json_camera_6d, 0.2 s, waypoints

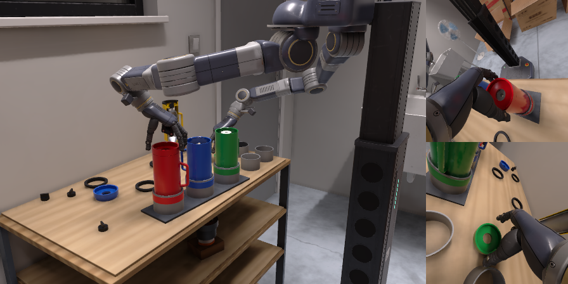R 48 26 1672, 1 95 31, -88 16 -45, 96, tips 15 -12 123, 23 104 125, 6 106 125, -10 40 66, -21 40 60. L -149 14 1198, 1 95 32, -100 1 3, 91, tips 14 6 124, 24 -100 125, 6 -99 125, -10 -43 56, -22 -41 51. Base. Camera 615, -1 -95 -31
{"right": {"position": [0.048, 0.026, 1.672], "rotation": [0.477, 0.268, -0.837, -0.879, 0.159, -0.449], "gripper": 0.096, "thumb": [0.015, -0.012, 0.123], "index": [0.023, 0.104, 0.125], "middle": [0.006, 0.106, 0.125], "ring": [-0.010, 0.040, 0.066], "little": [-0.021, 0.040, 0.060]}, "left": {"position": [-0.149, 0.014, 1.198], "rotation": [-0.023, 0.320, -0.947, -1.000, 0.007, 0.026], "gripper": 0.091, "thumb": [0.014, 0.006, 0.124], "index": [0.024, -0.100, 0.125], "middle": [0.006, -0.099, 0.125], "ring": [-0.010, -0.043, 0.056], "little": [-0.022, -0.041, 0.051]}, "base": [0.000, 0.000, 0.000]}

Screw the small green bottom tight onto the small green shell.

{"right": {"position": [0.048, 0.026, 1.672], "rotation": [0.477, 0.268, -0.837, -0.879, 0.160, -0.449], "gripper": 0.096, "thumb": [0.015, -0.012, 0.123], "index": [0.024, 0.106, 0.125], "middle": [0.006, 0.106, 0.125], "ring": [-0.010, 0.040, 0.066], "little": [-0.021, 0.039, 0.059]}, "left": {"position": [-0.148, 0.015, 1.198], "rotation": [0.086, 0.320, -0.943, -0.996, 0.039, -0.078], "gripper": 0.096, "thumb": [0.015, 0.012, 0.123], "index": [0.024, -0.105, 0.124], "middle": [0.006, -0.107, 0.125], "ring": [-0.010, -0.041, 0.061], "little": [-0.021, -0.040, 0.055]}, "base": [0.000, 0.000, 0.000]}
